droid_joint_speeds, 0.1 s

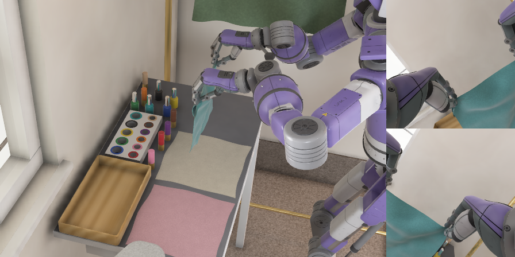R joints 55 14 -49 126 -13 -96 48, 502 -12 292, 50 1 -87, 87 0 50, 0, tips 15 34 124, 21 49 125, 4 47 126, -13 47 121. L joints 92 65 -87 136 12 -71 84, 501 187 292, 50 1 -87, -87 0 -50, 0, tips 18 -37 124, 22 -50 126, 4 -45 124, -13 -47 122. Torso joints 495. Base. Camera 202 1515 1281, 18 -76 -63, -96 -26 4

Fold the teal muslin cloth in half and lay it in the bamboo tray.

[-0.01, 0.03, 0.03, -0.02, 0.04, 0.04, 0.00, 1.00, 0.000, 0.000, 0.000, 0.000, 0.000, 0.000, 0.000, 0.000, 0.000, 0.000, 0.000, 0.000, 0.01, -0.06, 0.00, -0.04, 0.01, -0.02, -0.01, 1.00, 0.000, 0.000, 0.000, 0.000, 0.000, 0.000, 0.000, 0.000, 0.000, 0.000, 0.000, 0.000, 0.000, -0.005, -0.022, -0.01]
